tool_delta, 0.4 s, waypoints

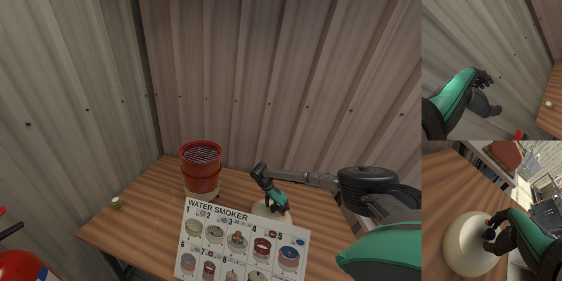R 316 598 454, -1 100 -1, 93 1 -37, 40, tips 14 20 125, 24 75 125, 6 75 125, -9 40 61, -22 40 54. L -503 79 287, -21 92 31, 49 38 -79, 58, tips 15 -10 124, 21 -83 125, 4 -83 126, -13 -84 122, -27 -86 109. Base. Head -23 26. Camera 692, 1 47 89, 100 -1 0

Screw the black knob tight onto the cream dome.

R500501500499501413501t500499500i500500500m500500500r499500503l500499503 L500500500500501500499t500500500i500500500m500500500r500500500l500501500 B500500500
